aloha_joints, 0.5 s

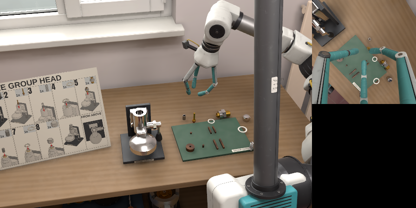R joints 127 33 -78 92 -81 99 -43, 608 -36 192, 23 13 -96, 27 -96 -6, 31, tips 0 -22 200, 19 11 200, -19 11 200. Torso joints 142. Base. Camera -351 365 928, 76 -20 -61, -27 -96 -2
[2.210, 0.572, -1.356, 1.612, -1.413, 1.727, -0.745, 0.18, 0.000, -0.022, 0.200, 0.019, 0.011, 0.200, -0.019, 0.011, 0.200, 0.142, 0.000, 0.000, 0.000]

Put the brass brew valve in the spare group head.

[2.076, 0.484, -1.478, 1.440, -1.422, 1.777, -0.652, 0.16, 0.000, -0.021, 0.200, 0.018, 0.010, 0.200, -0.018, 0.011, 0.200, 0.142, 0.000, 0.000, 0.000]
